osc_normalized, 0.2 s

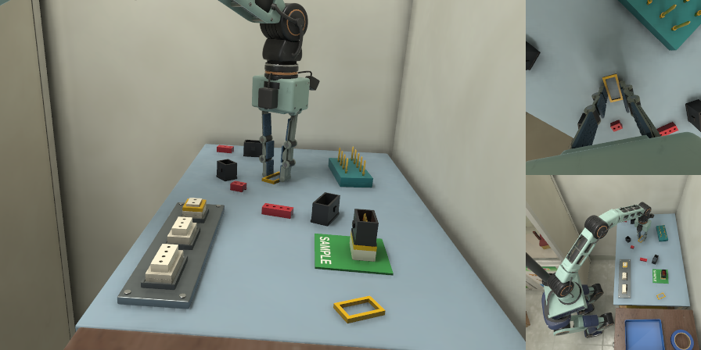R 618 253 23, 0 0 -100, 58 -81 0, 29. Base. Camera 306 -566 301, 31 90 -32, 95 -31 4

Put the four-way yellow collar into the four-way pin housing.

[-0.003, -0.008, 0.062, 0.000, 0.000, 0.028, 1.00, 0.000, 0.000, 0.000]
